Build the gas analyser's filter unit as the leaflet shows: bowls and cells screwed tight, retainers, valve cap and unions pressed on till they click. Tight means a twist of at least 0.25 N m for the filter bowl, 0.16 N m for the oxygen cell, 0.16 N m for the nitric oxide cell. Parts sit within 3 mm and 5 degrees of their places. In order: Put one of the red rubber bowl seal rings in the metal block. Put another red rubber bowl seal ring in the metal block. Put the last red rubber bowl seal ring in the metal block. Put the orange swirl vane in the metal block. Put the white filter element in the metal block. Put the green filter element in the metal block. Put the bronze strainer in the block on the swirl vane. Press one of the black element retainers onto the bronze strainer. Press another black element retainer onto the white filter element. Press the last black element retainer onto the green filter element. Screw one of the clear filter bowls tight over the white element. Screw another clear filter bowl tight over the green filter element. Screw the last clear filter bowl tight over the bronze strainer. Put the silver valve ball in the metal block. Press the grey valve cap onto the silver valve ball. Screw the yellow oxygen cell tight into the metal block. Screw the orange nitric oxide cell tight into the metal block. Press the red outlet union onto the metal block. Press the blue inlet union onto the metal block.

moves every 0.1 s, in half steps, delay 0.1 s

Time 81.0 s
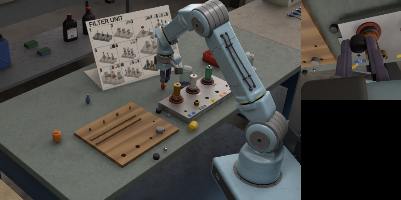C533 R520740653499600501568500573020e551643591

R535502490
R512508497
hold
hold
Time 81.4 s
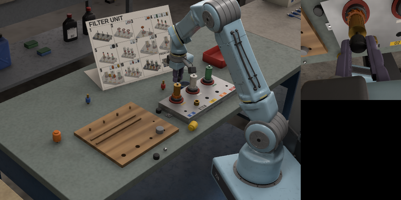C533 R530739650500600500568500573020e556639589

hold
R500506500
R500512500
R500514500
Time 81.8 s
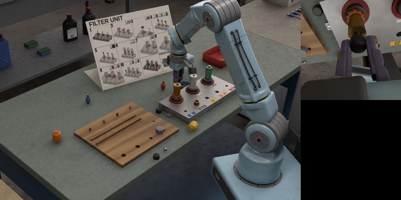C533 R530739650500600500568500573020e556639589

R500512500
R500512500
R500512500
R500512500
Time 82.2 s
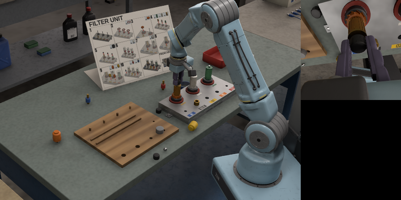C533 R530742650500600500568500573020e555640590

R500510500501500502500
hold
hold
hold
R498504501
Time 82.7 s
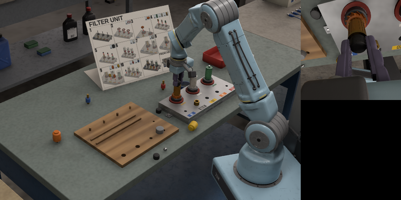C533 R530743650500600501568500573020e555640590

hold
hold
R497502499498500501514
R497500499498500501510
R499500498500500500500
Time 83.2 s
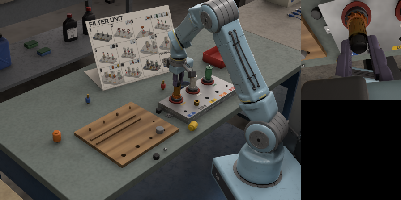C533 R530743650500600500568500573028e555640590

hold
hold
hold
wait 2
R500484500
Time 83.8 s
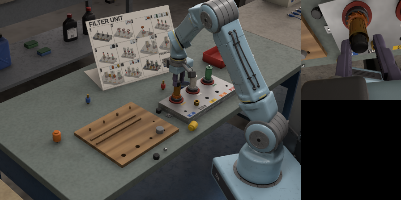C533 R530743649500600500568500573030e555640590

R500470500500500500504
R497466499500506500500
R490474497500518500500
R478484494500540500500
